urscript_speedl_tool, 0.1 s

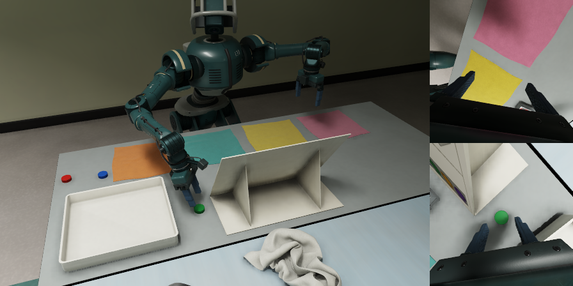R -85 748 869, 28 96 -6, -22 0 -97, 57. L 395 637 1385, 0 100 1, 52 1 -85, 110. Base. Camera 807, -1 53 85, 100 2 0

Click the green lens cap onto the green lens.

speedl(in_tool([-0.001, 0.001, 0.025, 0.00, 0.00, 0.00]), a=5) # right
rq_move(123) # right
speedl(in_tool([0.000, 0.000, 0.000, 0.00, 0.00, 0.00]), a=5) # left
rq_move(0) # left
set_base([0.000, 0.000, 0.00])
